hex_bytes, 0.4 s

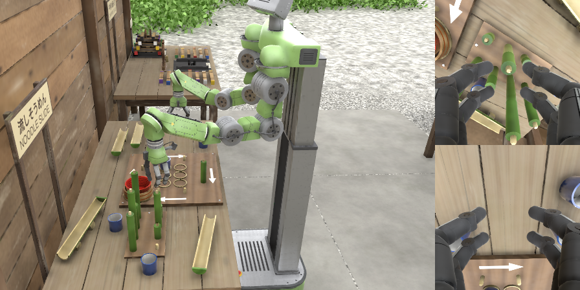R -195 954 2088, 0 100 0, 100 0 8, 51, tips 19 -33 147, 18 34 146, -18 34 146, -18 -34 147. L -209 848 1303, 1 100 0, 57 0 -82, 35, tips 19 25 147, 18 -26 147, -18 -25 147, -18 26 147. Base. Camera 1086, 1 47 88, 100 -3 0

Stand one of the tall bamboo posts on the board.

8008008008008008009778008008008008008008008008008008008007CB82B906800800800B93800800800800800800800800800800800800800800800
